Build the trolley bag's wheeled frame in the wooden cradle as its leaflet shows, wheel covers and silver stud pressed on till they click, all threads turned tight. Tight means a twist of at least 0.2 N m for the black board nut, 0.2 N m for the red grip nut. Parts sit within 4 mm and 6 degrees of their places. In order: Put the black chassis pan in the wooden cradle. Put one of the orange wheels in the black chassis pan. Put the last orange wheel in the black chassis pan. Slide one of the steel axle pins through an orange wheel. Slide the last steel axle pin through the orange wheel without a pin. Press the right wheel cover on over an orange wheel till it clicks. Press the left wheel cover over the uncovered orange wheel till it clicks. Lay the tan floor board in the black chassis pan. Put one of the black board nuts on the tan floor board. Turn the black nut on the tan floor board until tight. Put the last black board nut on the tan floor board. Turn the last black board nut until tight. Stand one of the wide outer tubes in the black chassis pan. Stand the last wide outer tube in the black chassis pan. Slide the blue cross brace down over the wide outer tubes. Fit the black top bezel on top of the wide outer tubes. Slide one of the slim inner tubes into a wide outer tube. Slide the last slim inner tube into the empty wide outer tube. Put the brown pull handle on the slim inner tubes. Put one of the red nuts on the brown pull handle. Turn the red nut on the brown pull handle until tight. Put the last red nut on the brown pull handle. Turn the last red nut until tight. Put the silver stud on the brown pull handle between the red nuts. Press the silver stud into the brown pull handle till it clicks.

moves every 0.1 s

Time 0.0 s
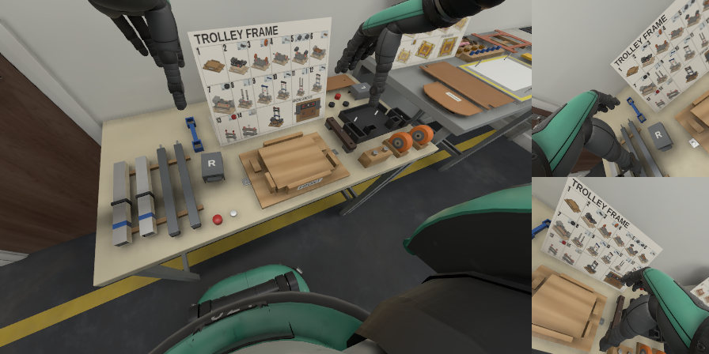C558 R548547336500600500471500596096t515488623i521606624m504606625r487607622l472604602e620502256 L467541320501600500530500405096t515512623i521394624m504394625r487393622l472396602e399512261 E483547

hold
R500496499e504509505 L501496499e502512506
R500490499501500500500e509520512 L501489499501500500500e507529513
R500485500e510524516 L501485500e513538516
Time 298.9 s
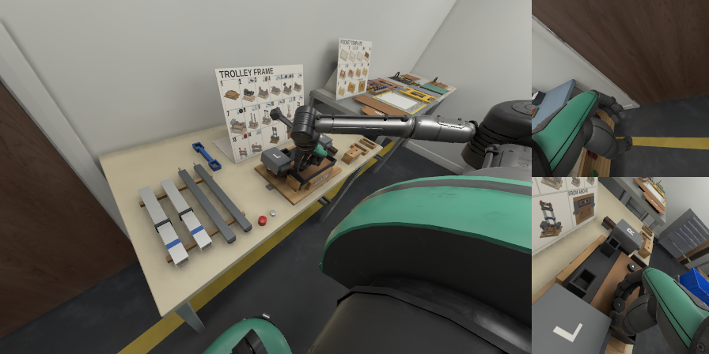C544 R546596363501600500566499575027t516527624i524569625m506569625r490541558l479540553e600523307 L359568200500600500593500462031t515476625i524430625m506430625r490460566l479461560e426557127 E458534

R502500498499442499500t499496501
R501500498499440500500t499497501r500500502l500500502
R501500498499440501500r500500501
R502501498499445501500
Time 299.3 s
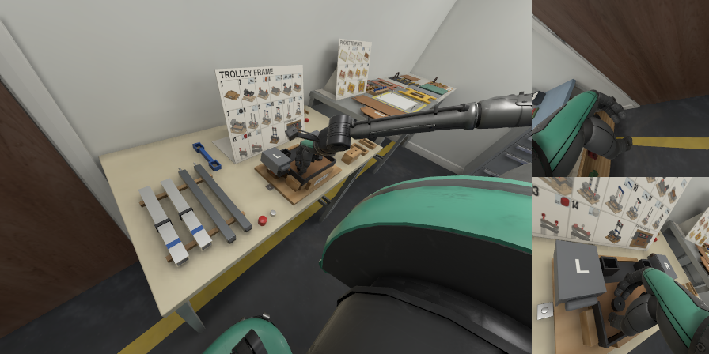C544 R547595364501600499491501600030t516525624i524569625m506570625r490540562l478540555e603502292 L359568200500600500593500462031t515476625i524430625m506430625r490460566l479461560e426557127 E458534

R502500499500461501500t498498500l500500501
R501500500500477501500
R500500501500486501500
R501500500500487501500e483482504
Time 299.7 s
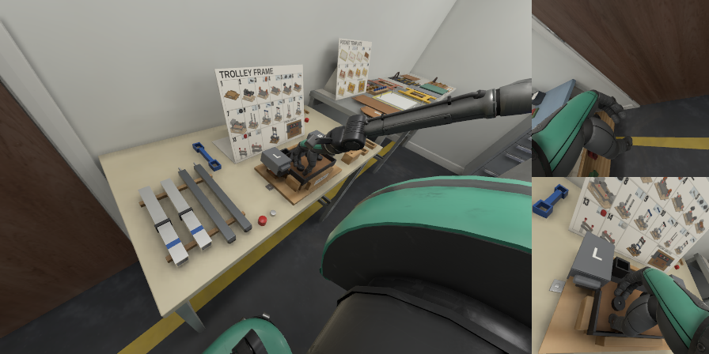C544 R547595363501600499459501591031t515523624i524569625m506570625r490540563l478540556e599494290 L359568200500600500593500462031t515476625i524430625m506430625r490460566l479461560e426557127 E458534

R501501499500487500500e481482506
R501500500500488500500t500501500
R502499502501489500500
R501499502501488501500
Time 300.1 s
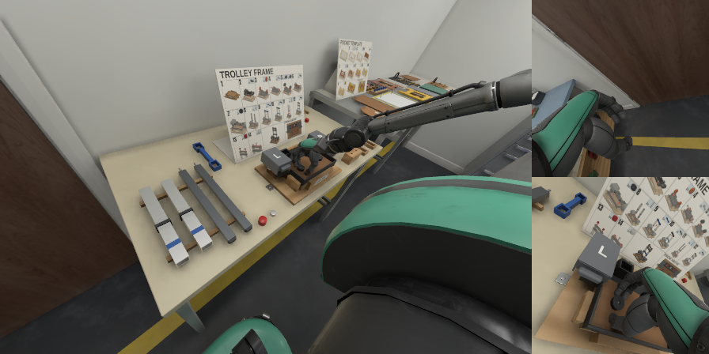C544 R548595364501600500444501583031t515524624i524569625m506570625r490540563l478540556e596491290 L359569200500600500593500462031t515476625i524430625m506430625r490460566l479461560e426557127 E458534

R500500500500486501500t500501500m500499500r500500503l501499503
R500501500500480500500t500504500i500497500m500496500
R500501500500472499500
R499500500500467499500t500504500i500501500m500496500r500500501
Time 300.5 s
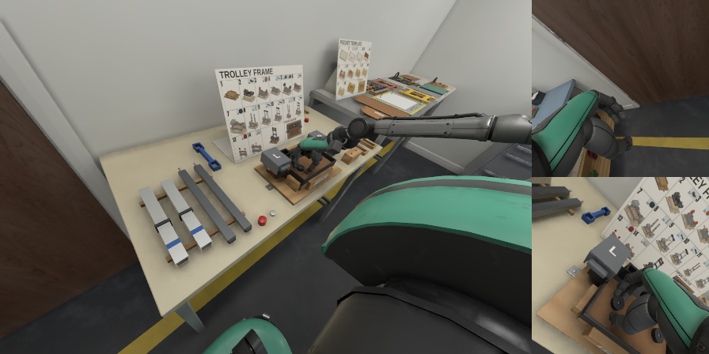C544 R547595364501600500422501562025t515528624i524568625m506567625r490540566l479539559e609509287 L359568200500600500593500462031t515476625i524430625m506430625r490460566l479461560e426557127 E458534

R499500499500475500500t501505499i499499500m500498499
R500500500500499500500t502516495i499493498m500493497r500500498l500501498
R501500500500522500500t502523492i499488497m500490496r500500497l501500497
R500499499500532499500t501516495i499493498m500492497r500500497l501500497
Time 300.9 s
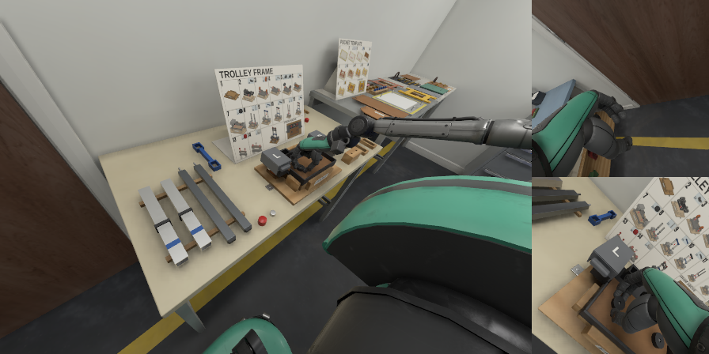C544 R547596363501600499425501566018t516533623i524565624m507566624r490540564l479539557e610512287 L359568200500600500593500462031t515476625i524430625m506430625r490460566l479461560e426557127 E458534

R500499500501528500500t501515495i499493499m499490497r500500497l501500497e473450505
R500499500501522500500t501516494i499491498m499488496r500500497
R500500500500517500500t502519494i499490498m499487496r500500497l500500498e466460510
R499500499499515500500t501515495i499492498m499490496r500500497l500500498e478478506
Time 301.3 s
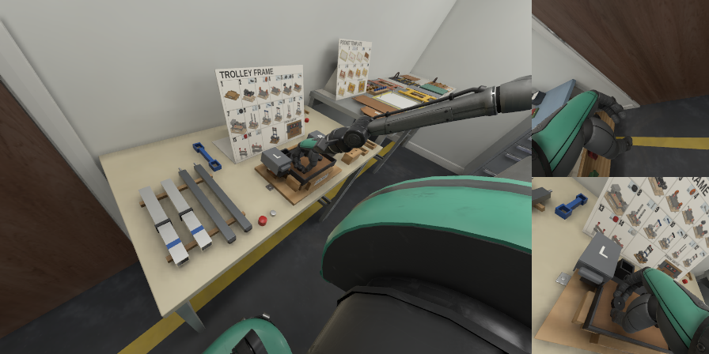C544 R547595364501600500447501585017t515532623i524564625m506565625r490540560l479539554e598493290 L359568200500600500593500462031t515476625i524430625m506430625r490460566l479461560e426557127 E458534

R500500499499515500500l500501498
R500500499500516500500t502514495i499494498m500492497r500501497
R501500500501516500500t502512497i499495499l500501499
R500500500500521500500t502509498i499496499m500492498l500501499
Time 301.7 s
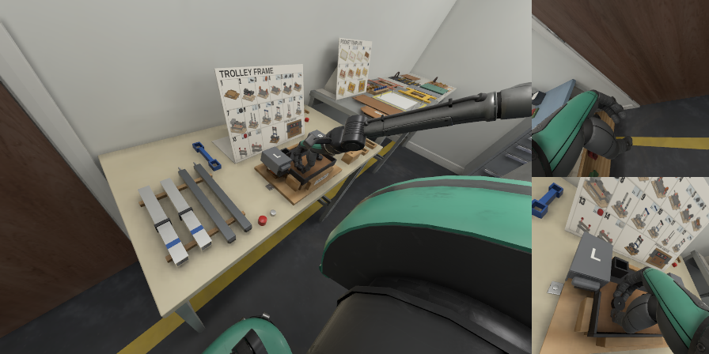C544 R547595363501600500467500594018t515532624i524565625m506565625r491541557l479540552e600495289 L359568199500600500593500462031t515476625i524430625m506430625r490460566l479461560e426557127 E458534

R500500500500536500500m500493498r499501499
R500500500500551500500t501505498i499498499m500495498l500501499
R500500501501559500500r499501499
R500500501501560499500t500504499i500498500m500497499
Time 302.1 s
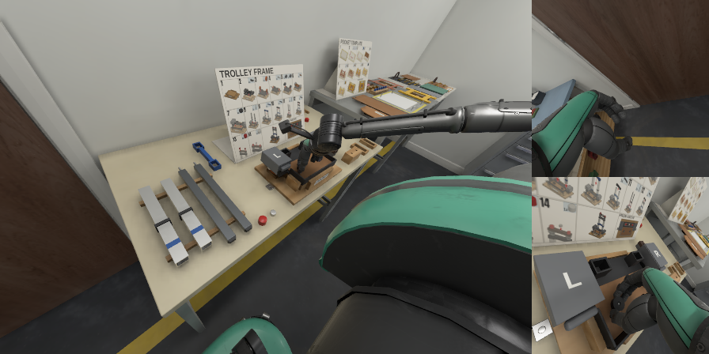C544 R547595363500600500535500594019t516531624i523565625m507565625r490542556l478541551e604507295 L359568199500600500593500462031t515476625i524430625m506430625r490460566l479461560e426557127 E458534

R500500501500560499500t500502500i500499500m500499500
R500500500500547499500t500501500i500501500m500501500r501499501l500499501
R500501499499506499500t501500500i500502500m500502500
R501501499499465499500t501499500i500503500m500503500
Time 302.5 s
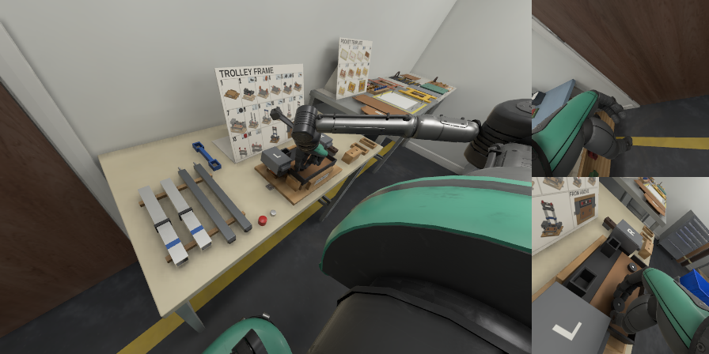C544 R547595363501600500566499575022t516529624i524566625m507567625r491541557l478541552e601522306 L359568199500600500593500462031t515476625i524430625m506430625r490460566l479461560e426557126 E458534

R502500498499444500500t501498500i500503500m500503500
R501501497498440500500t499498500i500503500
R501501498498439500500t498498500i500501500
R501501499499444501500m500501500
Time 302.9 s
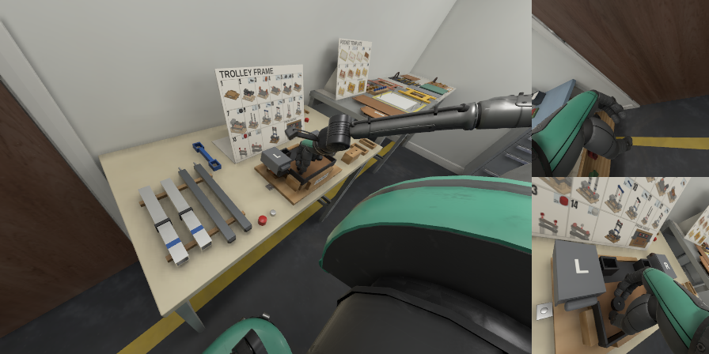C544 R547595364502600499491501600027t516527624i523569625m507569625r491541557l478540552e603503292 L359568200500600500593500462031t515476625i524430625m506430625r490460566l479461560e426557127 E458534

R502500499500459502500t499498500
R501500499500474501500
R500500500500482501500
R500501500500484501500e482481506
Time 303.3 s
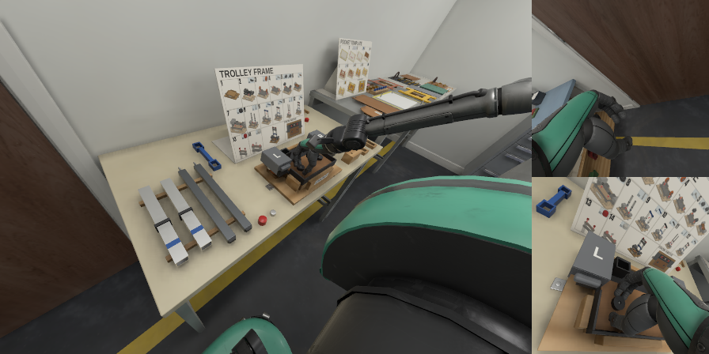C544 R547595363501600499456501590028t515526624i524569625m507569625r491541557l478540552e599494289 L359568199500600500593500462031t515476625i524430625m506430625r490460566l479461560e426557127 E458534

R501500501501485501500t500501500e491490504
R502500501501485500500
R501500501500484500500t500499501i500501501r499500502l501500502
R500500500500479500500t499503500i500496500m500496500r499499509l501499508
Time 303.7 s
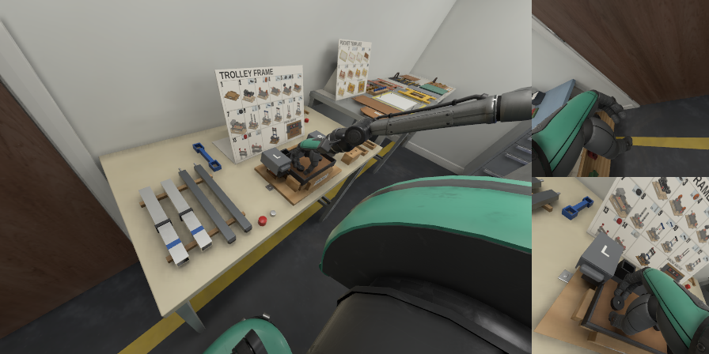C544 R547596364501600500438501578028t516526624i524569625m507570625r490541559l479540553e601497289 L359569200500600500593500462031t515476625i524430625m506430625r490460566l479461560e426557127 E458534

R500500500500472500500
R500500500500467500500i500498500m500495500l500499505
R499500500500471500500t501508498i499496499m499497499l500500501
R500500500500494500500t502520493i499490497m499491496r500501498l500500498
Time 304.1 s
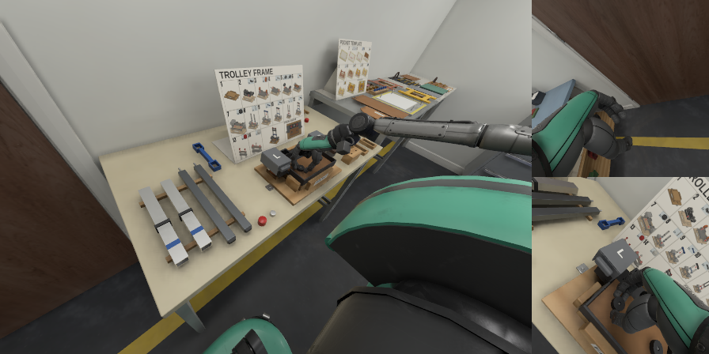C544 R547596363501600500413500549020t515531624i523565625m506566625r490540566l479539559e611515287 L359569200500600500593500462031t515476625i524430625m506430625r490460566l479461560e426557127 E458534

R501500500500519499500t502520493i499490497r500500497l501500497
R501500499500532499500t501517495i499492498m500493497
R500499500501530500500t501510497i499494499m500494498r500500497l501501497
R501499501501523500500t501512496i499493498m500492497r500500497e467452508
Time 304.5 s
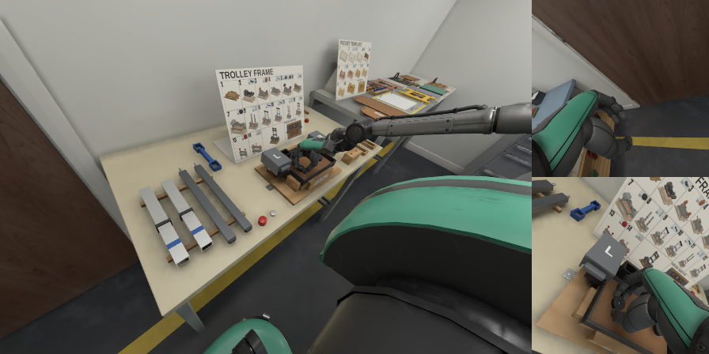C544 R547596364501600500438501578018t515533623i524565625m506566625r490540562l479540556e606503288 L359569200500600500593500462031t515476625i524430625m506430625r490460566l479461560e426557127 E458534

R500500500500518500500l500500498e464456510
R499500499500515500500t501514496r500501497l500500498e474472508
R500500499500515500500t501513496l500500498
R500500500500516500500
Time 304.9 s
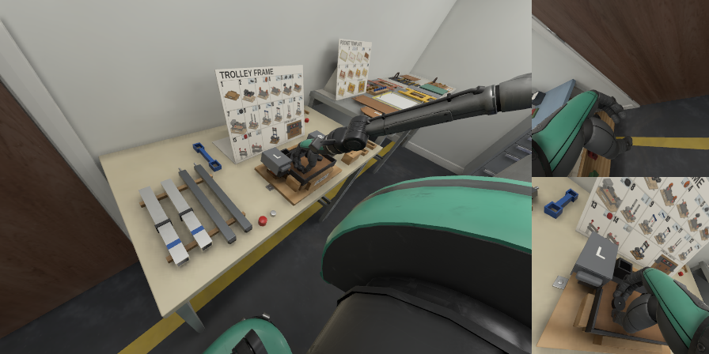C544 R547596363501600500456500590017t514533623i524564625m506566625r490541559l479540553e597492290 L359569200500600500593500462031t515476625i524430625m506430625r490460566l479461560e426557127 E458534

R501500500500517500500t503511497i498494499m500492498r500501498l500501498
R500500500500520500500t503509497i498496499m500494498r500501498
R500500500500534500500t502506498i499497499m500495498r500501498
R500500501500549500500t502507498i499496499r500501499l500501499
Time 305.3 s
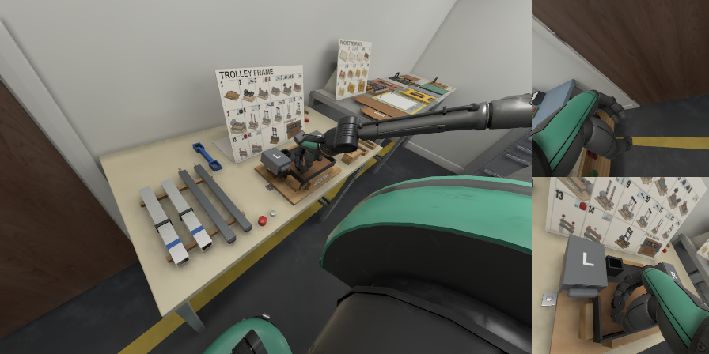C544 R547596363500600500492500600019t515532623i524565625m507566625r490542557l478541551e603500290 L359569200500600500593500462031t515476625i524430625m506430625r490460566l479461560e426557127 E458534

R500500501501558499500t502509498i499495499m499494498r500501499
R500500501501560499500t502507498i499496499m499495499
R501500501501561499500t500503499i500499500m500499500
R501500500500555500500t501500500i500502500m501501500r500499501l500499501
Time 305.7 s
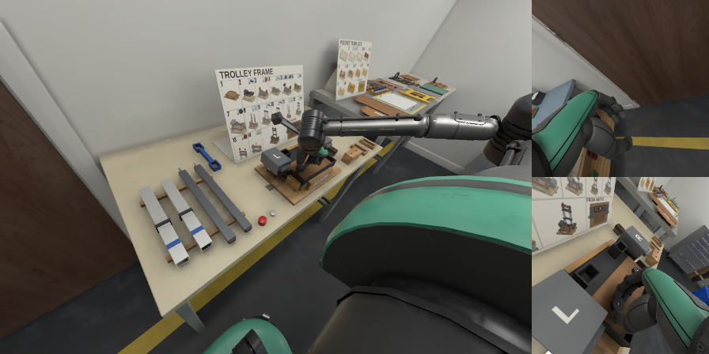C544 R547596363500600501568499573020t513530624i524565625m506565625r490543556l478542551e602518304 L359569200500600500593500462031t515476625i524430625m506430625r490460566l479461560e426557127 E458534

R501500499499535500500t501500500i500503500m501503500
R500501499499514499500t502499500i500503500m500504500
Rt501498500i500503500m500504500
Rt502499500i500501500m500501500
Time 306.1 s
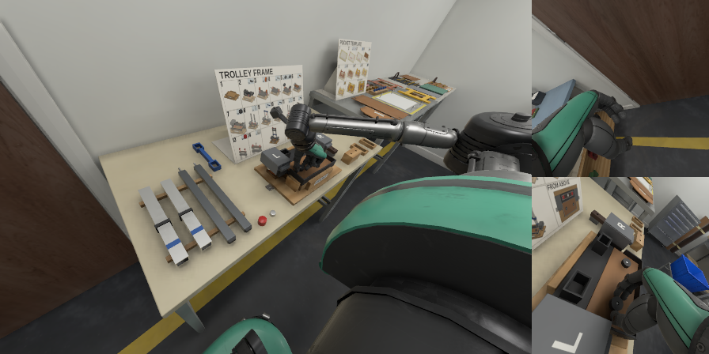C544 R547596363501600500582499557025t514529624i524568625m507570625r490542557l478541552e599528310 L359569200500600500593500462031t515476625i524430625m506430625r490460566l479461560e426557127 E458534

hold
R500500501500486500500t501499500
R500500501500464501500
R501500500499447500500
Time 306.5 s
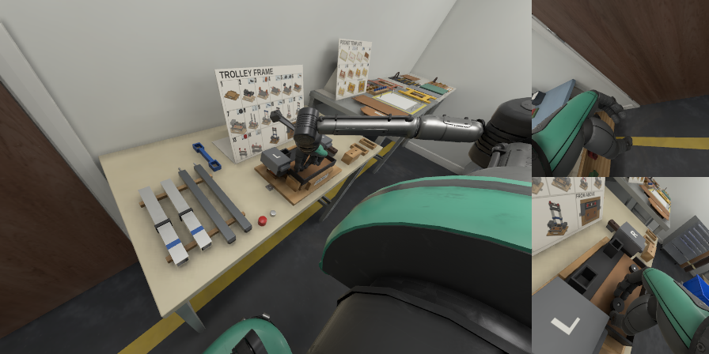C544 R546596364501600500561499580026t515528624i524568625m507569625r490542557l478541552e601521306 L359569200500600500593500462031t515476625i524430625m506430625r490460566l479461560e426557127 E458534

R501500498499440500500
R501500498499439500500
R501500498499440501500
R501500499500451501500
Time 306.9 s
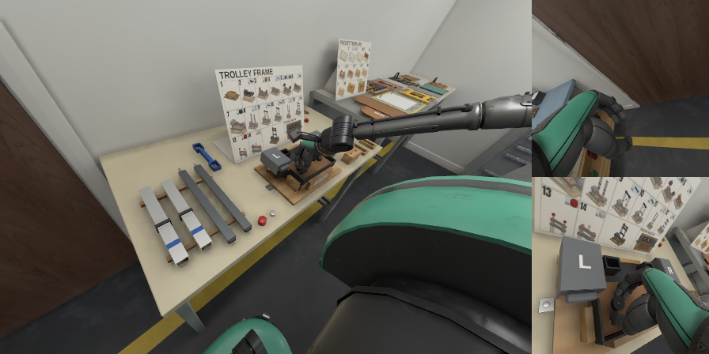C544 R547596364501600499483501599026t515528624i524568625m507569625r490542557l478541552e603502291 L359569200500600500593500462031t515476625i524430625m506430625r490460566l479461560e426557127 E458534

R501500500500467501500
R501500500500479501500
R501500500500484501500
R501500499500485501500e482482505
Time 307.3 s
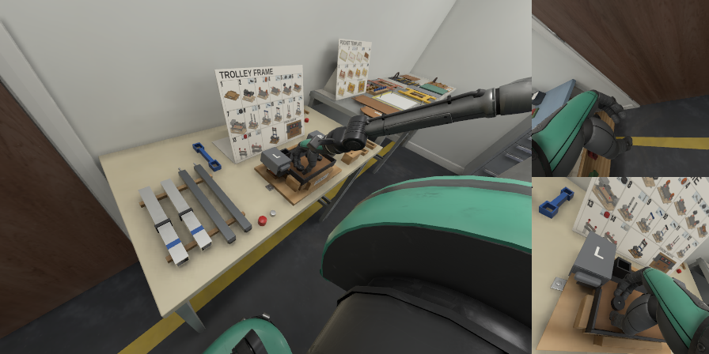C544 R547596364501600500454500589026t515528624i524568625m507569625r490542557l478541552e598494290 L359569200500600500593500462031t515476625i524430625m506430625r490460566l479461560e426557127 E458534

R501499501500485500500e496497501
R501499502501485500500
R500500501500484500500t500499501m499499501r500499509l501498508e531536491
R501500500500478500500t500502501i500496501m499496501
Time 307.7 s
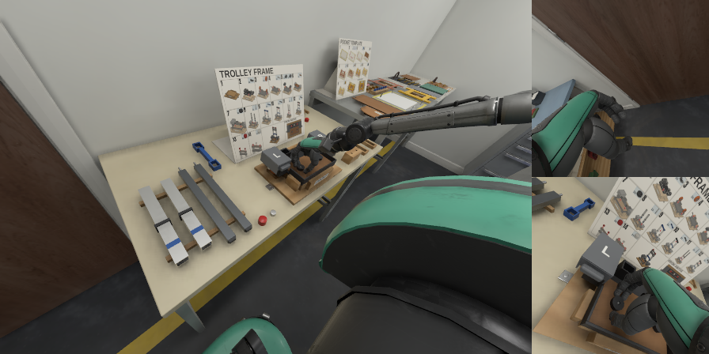C544 R547595364501600500436501577026t515527624i524568625m506569625r490540562l478539556e603498288 L359568199500600500593500462031t515476625i524430625m506430625r490460566l479461560e426557127 E458534

R500500499500471500500m500495500
R499500499500467500500t500501500i500499500m500499500
R499501499500476500500t500501500i500497499m500498500
R500501500500500500500i500496499
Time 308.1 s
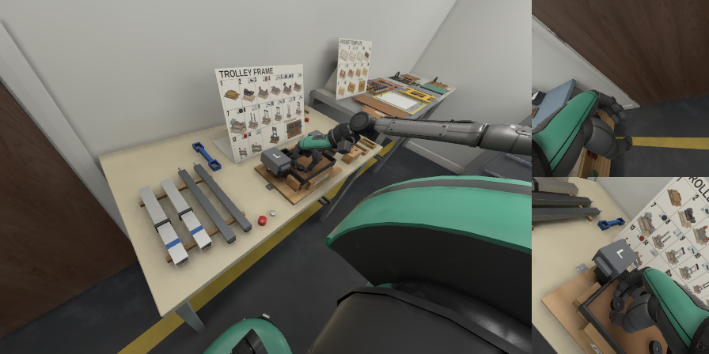C544 R547595364500600500413500550022t515529625i524566625m506566626r490541566l479539560e611515287 L359568200500600500593500462031t515476625i524430625m506430625r490460566l479461560e426557127 E458534

R501500500500522499500t500502499m500498499
R501500499500532499500t500507498i499496499m500497498r500500498l500501498e479452501
R501500500500528500500i499497499r500500497l501500497
R501500500501522500500i499496499m500496499l501500497
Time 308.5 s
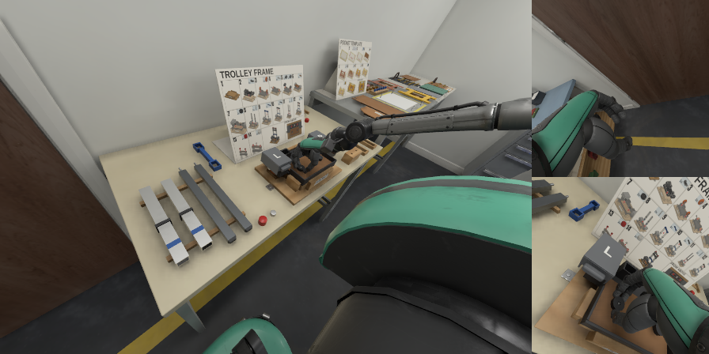C544 R548595364501600500438501579019t514531624i524565625m506565625r490541564l479539557e605501288 L359568200500600500593500462031t515476625i524430625m506430625r490460566l479461560e426557127 E458534

R500500499500517500500t502507499i499495499r500500497l501500497e465459510
R498501498500515500500t502507498r500500497e482481505
R498501499500515501500t503506499r500500497l500500498
R499500499500515501500t504504499i499497499m500497499r500500497l500500498
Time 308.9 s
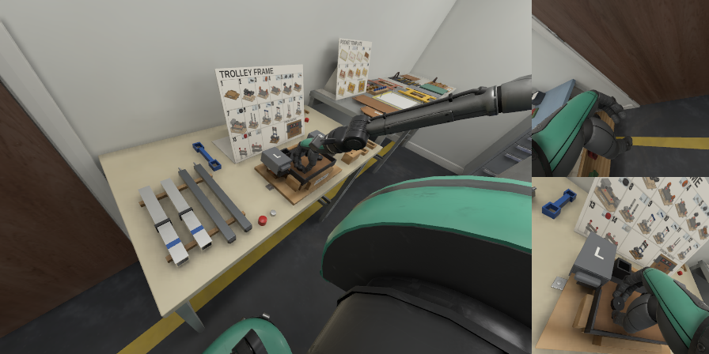C544 R547595364500600500457500590019t512531624i524564625m506565625r490540560l479539554e598493290 L359568199500600500593500462031t515476625i524430625m506430625r490460566l479461560e426557127 E458534

R500500500500516500500t505503499m500498499l500501498
R500501500500520499500t504502500i499499500r500501499l500501499
R500501500500534499500t498501500i500499500m500499500r500500501l500500501
R500500500500544500500t497500500i500501500m499500500
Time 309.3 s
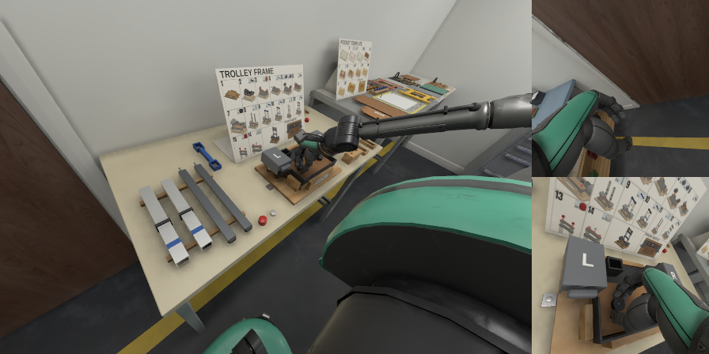C544 R547595364500600500492500600020t514531624i525564625m507567626r491541559l479540554e604500290 L359568200500600500593500462031t515476625i524430625m506430625r490460566l479461560e426557127 E458534

R500500501501533500500t498499500i500502500m500501500
Rt499498500i500502500
Rt500497500i500503500m500503500
R500500499t500496500i500504500m500503500
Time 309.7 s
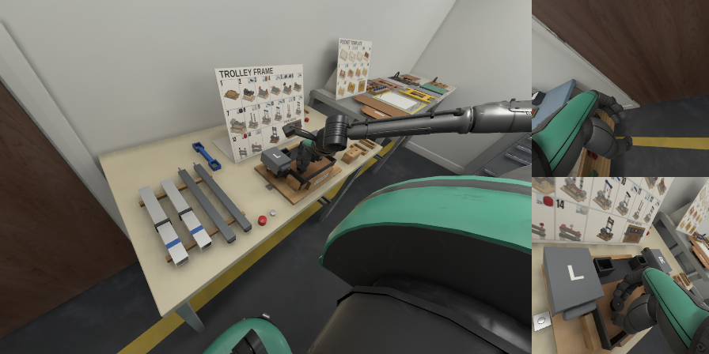C544 R547595364500600500513500599025t512528624i525568625m506569625r491540560l479540554e604505293 L359568200500600500593500462031t515476625i524430625m506430625r490460566l479461560e426557127 E458534

Rt500495500m500502500
hold
R500500500499484500500
R501501499499462500500
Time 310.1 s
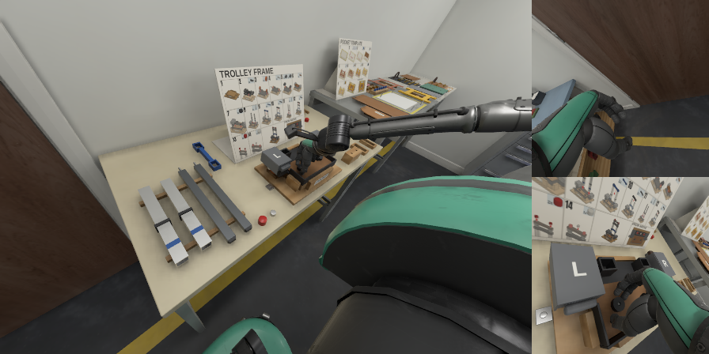C544 R547595364501600499499501600031t512524624i524570625m506570625r491540560l479540554e604504292 L359568200500600500593500462031t515476625i524430625m506430625r490460566l479461560e426557127 E458534

R502500499500457500500
R501500499500468500500t500501500
R500500500500478500500
R500500500500481501500e484482504
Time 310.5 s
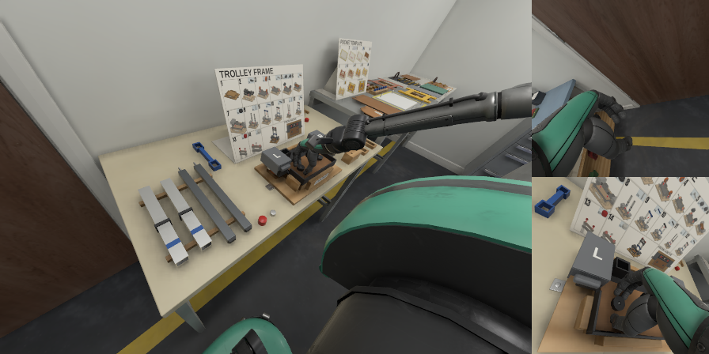C544 R547595363501600500456501590030t512525624i524570625m506570625r491540560l479540554e600495289 L359568200500600500593500462031t515476625i524430625m506430625r490460566l479461560e426557127 E458534

R501500501500482501500e495494502
R502500502501483500500i501500500
R501500501500481500500r500500501l500500501
R501500500500475500500t501499500i499500500r500500502l500500502
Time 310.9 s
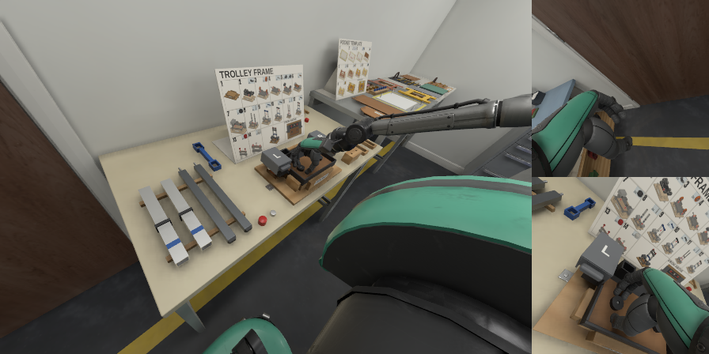C544 R548595364501600500435501576030t512525624i525570625m506570625r491540561l479540555e604500288 L359568200500600500593500462031t515476625i524430625m506430625r490460566l479461560e426557127 E458534

R499500499500469500500t502499500i499500500r500500503
R499500500500466500500l500500502
R499500500500473500500r500500502
R500500500500486500500r500500502l500500502
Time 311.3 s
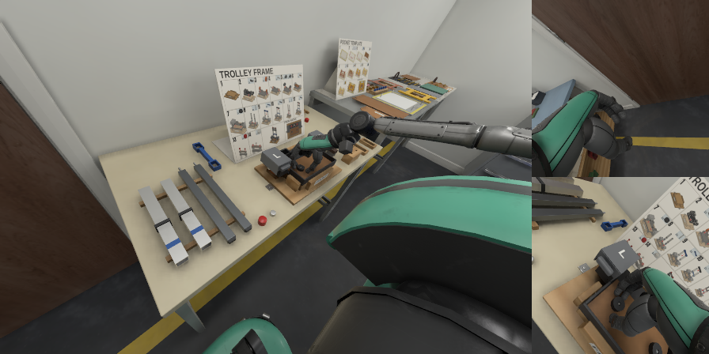C544 R547595363500600500411500545031t514524624i524570625m506570625r491540564l478540557e611517288 L359568200500600500593500462031t515476625i524430625m506430625r490460566l479461560e426557127 E458534

Rt501500500
Rr499500502
R500500500500500500500l501499501
hold
Rt500502500i500497500m500497500
Rt500508500i500491500m500491500
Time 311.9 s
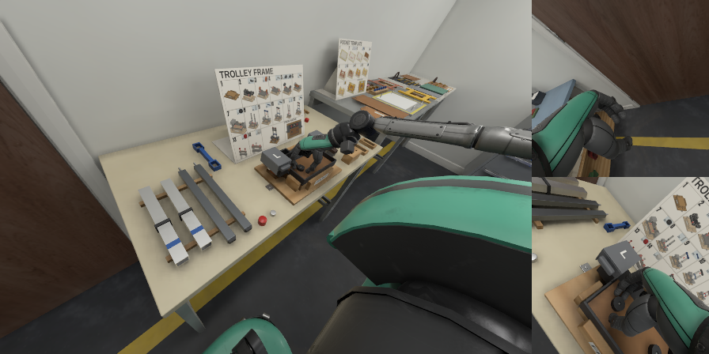C544 R547595364500600500410500544030t515525624i524569625m506569625r490540566l479539559e611518288 L359568200500600500593500462031t515476625i524430625m506430625r490460566l479461560e426557127 E458534

Rt501508499i499496499m500496499
Rt502522493i498490497m499490496r500501498l500501498
Rt504532486i497485494m499484492r500500497l501500497
Rt504533485i498483494m499483492l501500497
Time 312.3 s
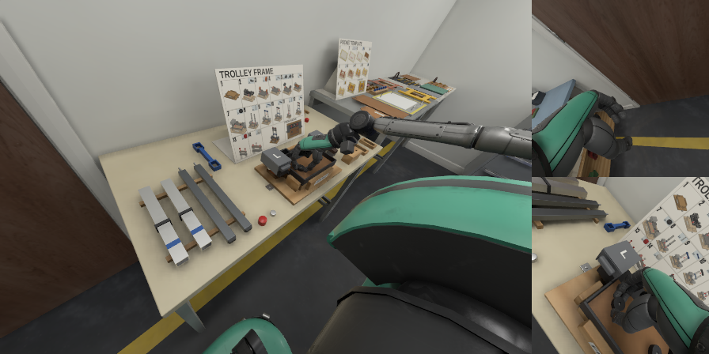C544 R547596363500600500410500544017t515533623i523564625m506565625r490540564l479539557e611518288 L359568200500600500593500462031t515476625i524430625m506430625r490460566l479461560e426557127 E458534

Rt503529487m500483493r500500497l501501498
Rt503531486i498483494m500481492r500500497l500500498
R500499500500501500500t502524490i498487496m500485494l500500498
R500499500500506500500t502522491i498489496m499486494r500500497l500500498
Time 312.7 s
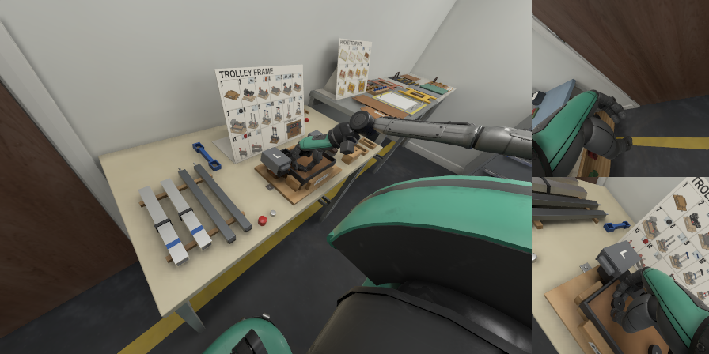C544 R547595364500600500410500544016t515533623i524562625m507565625r490540561l479539555e611518288 L359568200500600500593500462031t515476625i524430625m506430625r490460566l479461560e426557127 E458534

R500499500500511500500i498490497m498487495l500501498
R500499500500514500500t502521492r500501497l500501498
R500499500500515500500
R500499501500515500500m500487495r500501498l500501499
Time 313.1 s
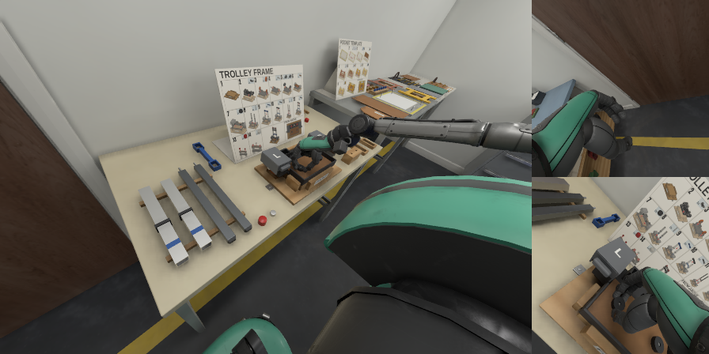C544 R547595364500600500419500559016t514533623i525563625m506565625r490541558l478540552e610513287 L359568200500600500593500462031t515476625i524430625m506430625r490460566l479461560e426557127 E458534

R500499501500515500500r500501499l500501499
R501499500501515500500t505523491i497489496m500486494r500501499l500501499
R501499500500515500500t506526489i497487495m499485493r500501499
R502499501500515499500t507528488i497486495m499483493r500501499e479467506
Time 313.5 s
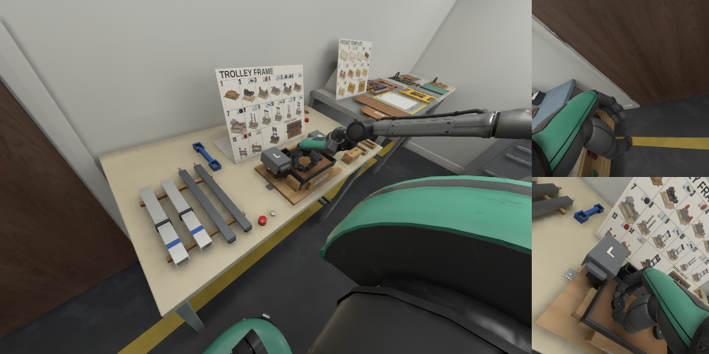C544 R547595364500600500433500574016t512533623i525562625m506565625r490542556l478542551e607504287 L359568200500600500593500462031t515476625i524430625m506430625r490460566l479461560e426557127 E458534

R501499501500516499500r500501499
R501499500500515500500e473467508
R501499500500515500500e487485503
R501499500500515500500t509527488i496488495m499485493
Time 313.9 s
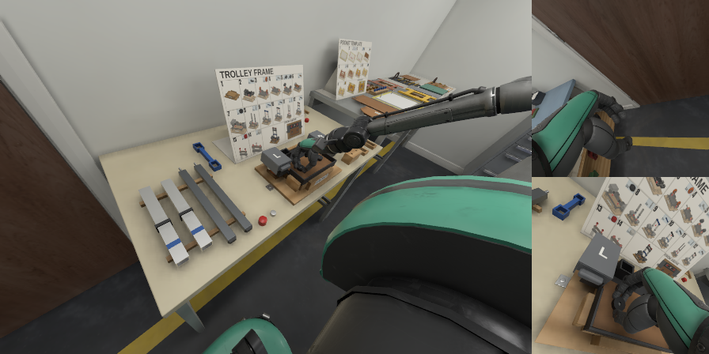C544 R547595364501600500449500586015t511533623i525561624m506565625r490543556l478542551e598493290 L359569200500600500593500462031t515476625i524430625m506430625r490460566l479461560e426557127 E458534

R502499500500514500500
R502499501500510500500t511525489i497489496
hold
hold
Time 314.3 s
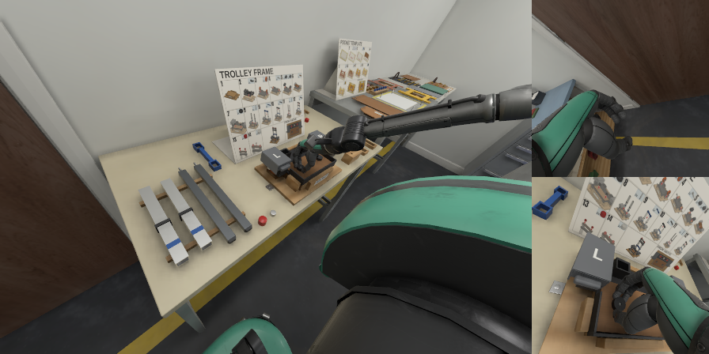C544 R547595364500600500461500592015t511533623i525562624m505565625r490543556l478542551e601496289 L359568200500600500593500462031t515476625i524430625m506430625r490460566l479461560e426557127 E458534

Rt511525490m500486494
Rt505512496i498494498m500493497
Rt499500500i499500500m500500501
Rt500499500i500501500m500501500
